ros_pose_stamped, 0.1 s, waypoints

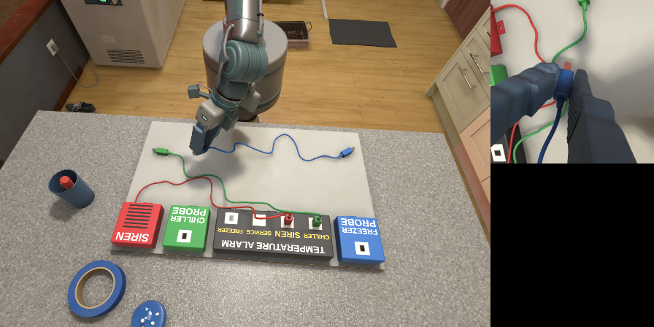R 587 4 1002, 26 -38 -89, -85 35 -40, 15. Base. Camera 974 191 1574, -53 -10 -85, -20 98 1
pose: {position: {x: 0.5869, y: 0.0044, z: 1.0020}, orientation: {x: -0.520, y: 0.820, z: -0.238, w: 0.007}}
gripper: {position: 0.0148}
base: {forward: 0.0000, left: 0.0000, turn_left: 0.000}

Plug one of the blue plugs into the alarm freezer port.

pose: {position: {x: 0.6266, y: 0.0431, z: 1.0009}, orientation: {x: -0.417, y: 0.890, z: -0.166, w: 0.085}}
gripper: {position: 0.0000}
base: {forward: 0.0000, left: -0.0001, turn_left: 0.000}
